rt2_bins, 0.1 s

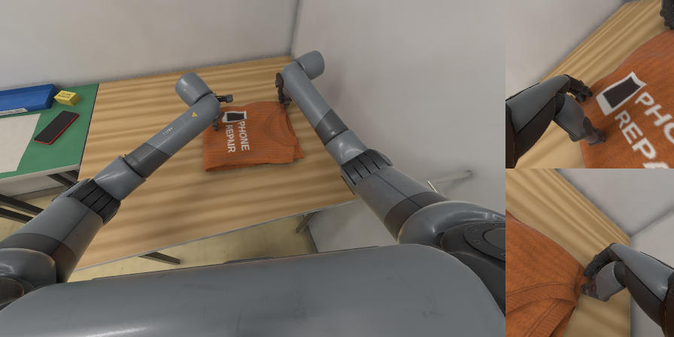R 725 -198 19, -8 -1 -100, 99 11 -8, 15, tips 17 31 124, 25 62 125, 6 63 124, -14 63 121. L 656 75 30, -4 -6 -100, -100 -1 5, 76, tips 17 -1 124, 28 -93 125, 6 -93 125, -17 -93 121. Base. Camera 116 -7 564, 50 -5 -86, -10 -99 0

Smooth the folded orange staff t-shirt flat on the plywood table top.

0 128 128 128 128 128 128 214 128 128 128 128 128 128 128 128 128 128 128 128 128 129 127 128 128 128 53 128 128 128 128 128 128 128 128 128 128 128 128 128 128 128
